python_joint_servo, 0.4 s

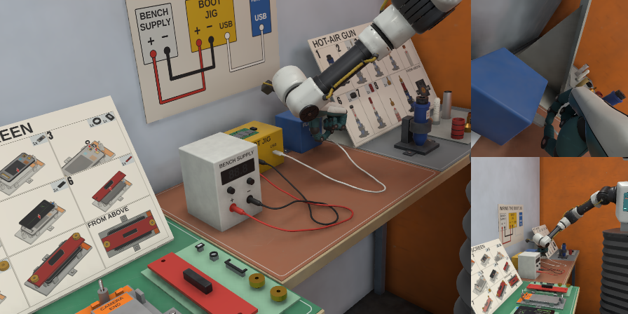R joints -31 62 73 43 -90 147, 52 -706 36, -15 -7 -99, -90 -41 16, 0, tips 17 38 107, 21 52 109, 7 45 63, -11 43 56, -22 42 51. Torso joints 439. Base. Camera 563 357 514, -23 -89 -40, -95 28 -9
arm.servo_j([-0.542, 1.084, 1.279, 0.747, -1.571, 2.566])
arm.gripper.move(0.000)
arm.move_thumb(0.017, 0.038, 0.107)
arm.move_index(0.021, 0.052, 0.109)
arm.move_middle(0.007, 0.045, 0.063)
arm.move_ring(-0.011, 0.043, 0.056)
arm.move_little(-0.022, 0.042, 0.051)
torso.move(0.439)
base.move(0.000, 0.000, 0.000)

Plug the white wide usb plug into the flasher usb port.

arm.servo_j([-0.504, 1.073, 1.247, 0.725, -1.576, 2.537])
arm.move_thumb(0.020, 0.058, 0.094)
arm.move_index(0.023, 0.034, 0.094)
arm.move_middle(0.007, 0.044, 0.063)
arm.move_little(-0.021, 0.041, 0.051)
base.move(0.000, 0.000, 0.001)
